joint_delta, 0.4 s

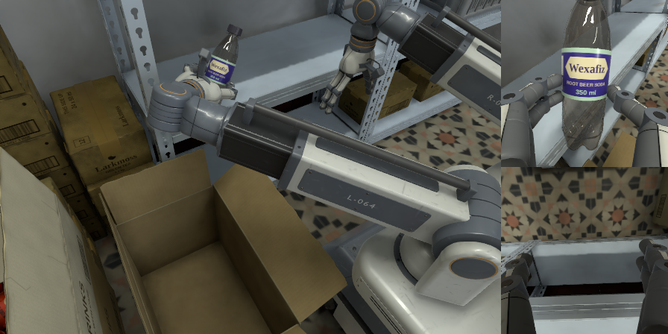R joints -23 107 71 0 -107 -67, 484 14 495, 0 0 -100, 0 100 0, 126, tips 0 -75 146, 12 74 147, -12 74 147. L joints 42 101 91 67 -91 -2, 582 351 606, 66 -64 -39, -74 -63 -23, 51, tips 0 35 145, 12 -33 147, -12 -33 147. Torso joints 90. Camera -47 630 1072, 58 -34 -74, -50 -86 1

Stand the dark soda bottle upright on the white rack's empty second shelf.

L422451478646665519485t500492498i500508499m500507499
